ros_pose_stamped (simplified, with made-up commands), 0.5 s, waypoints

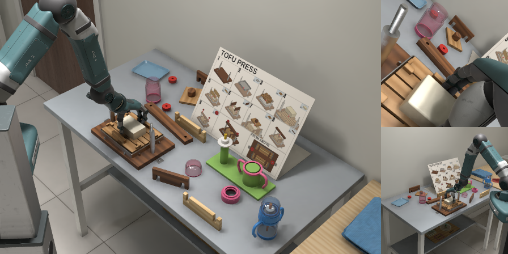R 379 -359 871, -2 -1 -100, 66 -75 0, 70, tips 15 4 125, 21 89 125, 5 89 126. Base. Camera -1132 -476 2137, 76 -5 -65, -5 -100 1
pose: {position: {x: 0.3787, y: -0.3594, z: 0.8713}, orientation: {x: 0.936, y: 0.352, z: -0.009, w: 0.002}}
gripper: {position: 0.0700}
thumb: {thumb_x: 0.0154, thumb_y: 0.0040, thumb_z: 0.1247}
index: {index_x: 0.0212, index_y: 0.0888, index_z: 0.1252}
middle: {middle_x: 0.0045, middle_y: 0.0892, middle_z: 0.1255}
base: {forward: 0.0000, left: 0.0000, turn_left: 0.000}

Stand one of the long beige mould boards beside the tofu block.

pose: {position: {x: 0.3816, y: -0.3799, z: 0.9072}, orientation: {x: 0.937, y: 0.348, z: -0.015, w: 0.004}}
gripper: {position: 0.0480}
thumb: {thumb_x: 0.0153, thumb_y: 0.0138, thumb_z: 0.1248}
index: {index_x: 0.0213, index_y: 0.0762, index_z: 0.1252}
middle: {middle_x: 0.0045, middle_y: 0.0773, middle_z: 0.1256}
base: {forward: 0.0001, left: 0.0000, turn_left: 0.000}
